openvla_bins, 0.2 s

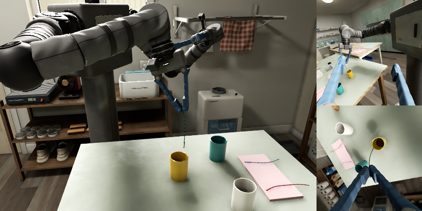R 72 5 691, 33 90 28, -92 25 29, 0. L 121 -275 1019, -66 36 -66, -68 10 73, 124. Camera 1279, -2 -92 -38

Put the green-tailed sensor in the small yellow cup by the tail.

120 145 126 128 134 131 0 128 128 128 128 128 128 255
